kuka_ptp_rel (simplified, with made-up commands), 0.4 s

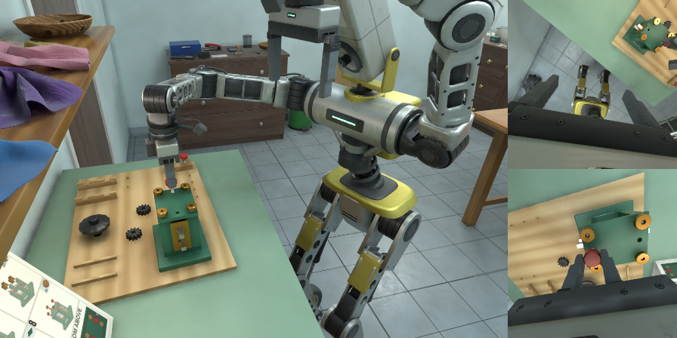R joints 99 36 -87 79 -84 100 64, 518 -201 1012, 0 0 -100, 36 93 0, 28. L joints 160 4 -139 58 -17 109 -148, 392 94 1305, 0 0 -100, 0 -100 0, 110. Torso joints 373. Base. Camera 830 507 1486, -54 -66 -51, -77 64 0

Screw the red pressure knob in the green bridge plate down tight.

R: PTP_REL {A1 1.33, A2 0.01, A3 -2.27, A4 0.08, A5 1.22, A6 -1.24, A7 49.47}
R: GRIP(0.0)
L: PTP_REL {A1 0.01, A2 0.05, A3 -0.01, A4 0.17, A5 -0.01, A6 -0.13, A7 0.02}
